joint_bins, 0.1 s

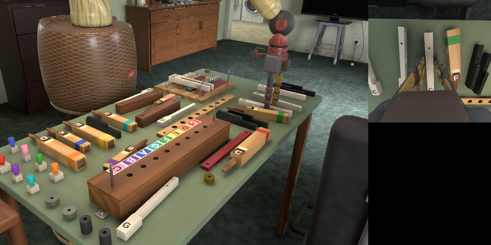R joints 0 55 22 57 -1 45 13, 772 -2 34, 0 -1 -100, -22 -98 1, 30. Torso joints 265. Base. Camera 847 -1108 468, -31 84 -44, 93 35 3

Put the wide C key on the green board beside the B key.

128 128 128 128 128 128 128 27 128 128 128 128
